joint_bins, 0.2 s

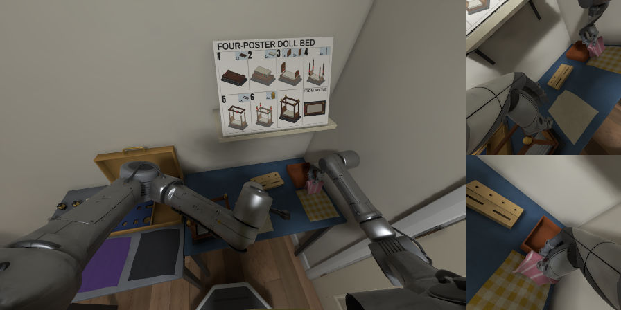R joints 15 37 -6 89 38 -77 2, 593 -472 87, -25 -3 -97, 96 11 -25, 0, tips 19 49 132, 26 63 135, 6 60 134, -11 47 61. L joints 62 16 -90 128 23 -106 107, 414 -105 232, -1 0 -100, -98 20 1, 32, tips 15 -26 134, 26 -75 135, 6 -75 135, -11 -43 72. Torso joints 863. Base. Head -4 45. Camera 137 -8 784, 70 -5 -71, -7 -100 0

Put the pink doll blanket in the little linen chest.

134 127 125 119 127 130 127 0 128 128 128 128 128 128 128 128 128 128 128 128 128 128 128 128 128 128 128 80 128 128 128 128 128 128 128 128 128 128 128 128 128 128 128 128 128 128
